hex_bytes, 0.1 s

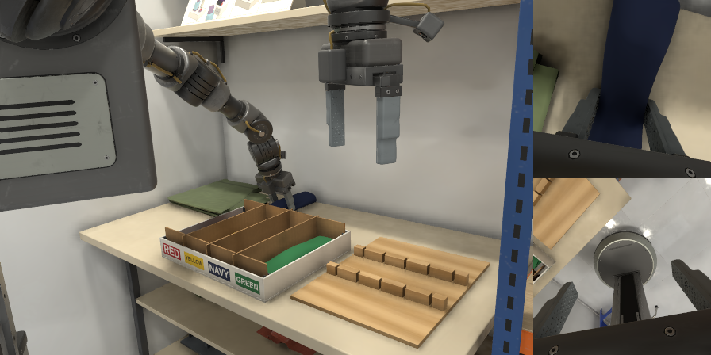R 107 108 542, 0 100 0, 31 0 -95, 110. L 28 441 1313, 25 93 28, 75 0 -66, 50. Base. Camera 1259, -1 26 97, 100 6 0

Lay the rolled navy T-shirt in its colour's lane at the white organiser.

8008008008008008000008068007FA7E77F17F3A36800800800
